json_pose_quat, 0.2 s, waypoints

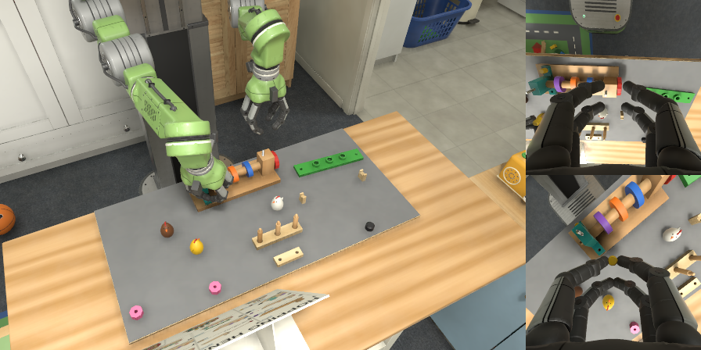R 537 -81 121, -24 20 -95, 62 79 1, 10, tips 18 -13 146, 18 12 146, -18 6 145, -18 -6 145. L 420 108 169, 0 0 -100, -2 100 0, 25, tips 18 21 147, 18 -20 147, -18 -21 146, -18 21 147. Base. Camera 1131 -249 869, -59 30 -75, 43 90 2
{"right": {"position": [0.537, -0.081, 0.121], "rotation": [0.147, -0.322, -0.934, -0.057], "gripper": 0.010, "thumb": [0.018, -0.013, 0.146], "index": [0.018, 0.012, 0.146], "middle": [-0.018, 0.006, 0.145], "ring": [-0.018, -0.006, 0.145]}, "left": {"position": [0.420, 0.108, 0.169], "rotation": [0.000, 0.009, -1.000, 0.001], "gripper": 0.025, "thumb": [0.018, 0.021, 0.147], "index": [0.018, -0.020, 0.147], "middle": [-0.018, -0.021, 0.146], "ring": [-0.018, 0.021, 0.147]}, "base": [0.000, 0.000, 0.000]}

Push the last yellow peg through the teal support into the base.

{"right": {"position": [0.519, -0.085, 0.112], "rotation": [0.156, -0.202, -0.966, -0.032], "gripper": 0.000, "thumb": [0.018, -0.007, 0.144], "index": [0.018, 0.003, 0.142], "middle": [-0.018, -0.001, 0.142], "ring": [-0.018, 0.001, 0.142]}, "left": {"ring": [-0.018, 0.020, 0.147]}}
